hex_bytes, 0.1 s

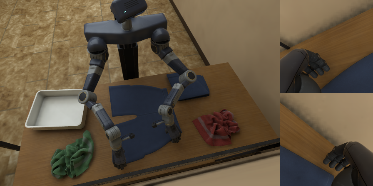R -122 1035 116, 0 100 0, 22 0 -97, 54, tips 15 12 124, 21 81 126, 4 82 125, -12 82 122, -27 83 109. L 191 1034 256, 0 100 0, -54 0 84, 54, tips 15 -12 124, 21 -81 125, 4 -81 125, -12 -82 122, -27 -84 109. Base. Camera 1079, -1 86 50, 100 1 0

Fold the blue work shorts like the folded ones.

7F47F584E8067FF7C46E78008008008008008008008008008008008008008008007F983E84E7FD7FF7C36FB800800800800800800800800800800800800800800800800800800
